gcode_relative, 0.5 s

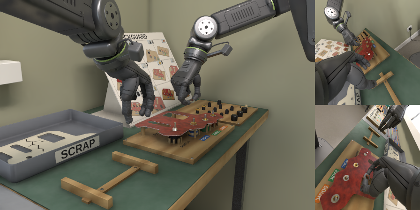R 481 -53 73, 1 -19 -98, -12 97 -19, 6, tips 15 25 90, 16 50 92, 5 37 53, -9 35 47, -18 35 43. L 383 178 108, 0 0 -100, -38 92 0, 40, tips 13 -13 104, 20 -66 105, 6 -65 105, -8 -34 56, -18 -33 50. Base. Camera -68 461 273, 78 -57 -26, -59 -81 1

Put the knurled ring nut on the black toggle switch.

T1 G91 G1 X-34.2 Y67.4 Z-8.4 A10.9 B2.6 C29.4 S0.0
T2 G91 G1 X0.0 Y0.4 Z-0.1 A0.0 B0.0 C0.0 S39.4
